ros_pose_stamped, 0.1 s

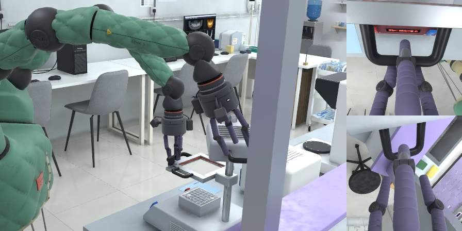R 756 -347 440, 42 0 -91, 79 49 37, 52. L 613 65 220, 6 -6 -100, -25 -97 5, 22. Camera 611 -1319 810, -1 95 -30, 100 2 3
right_pose: {position: {x: 0.7564, y: -0.3470, z: 0.4396}, orientation: {x: 0.491, y: 0.844, z: 0.109, w: 0.186}}
right_gripper: {position: 0.0519}
left_pose: {position: {x: 0.6126, y: 0.0653, z: 0.2203}, orientation: {x: 0.991, y: -0.127, z: 0.033, w: 0.028}}
left_gripper: {position: 0.0217}

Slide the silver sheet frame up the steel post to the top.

right_pose: {position: {x: 0.7726, y: -0.3466, z: 0.4074}, orientation: {x: 0.487, y: 0.846, z: 0.110, w: 0.186}}
left_pose: {position: {x: 0.6114, y: 0.0664, z: 0.2728}, orientation: {x: 0.990, y: -0.131, z: 0.035, w: 0.026}}
left_gripper: {position: 0.0000}
